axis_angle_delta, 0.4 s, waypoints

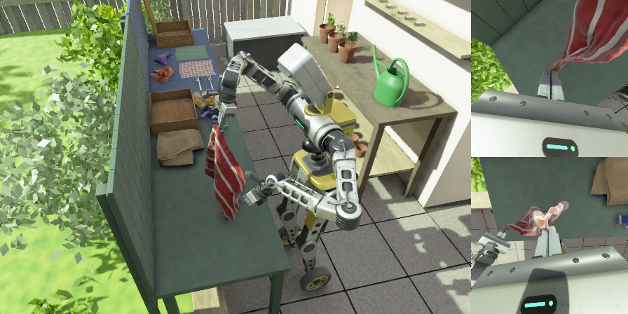R 459 -53 1295, 23 -7 -97, 3 -100 8, 2. L 455 168 1031, 54 -32 -78, -79 -53 -33, 2. Base. Camera 777 1028 2112, -25 -71 -66, -94 35 -3

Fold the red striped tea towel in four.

right position: -1.3 0.3 -1.8; rotation: -0.33 0.15 0.93 14.9; gripper: 0.0
left position: -0.3 2.9 2.0; rotation: 0.81 0.40 -0.43 10.7; gripper: 0.0
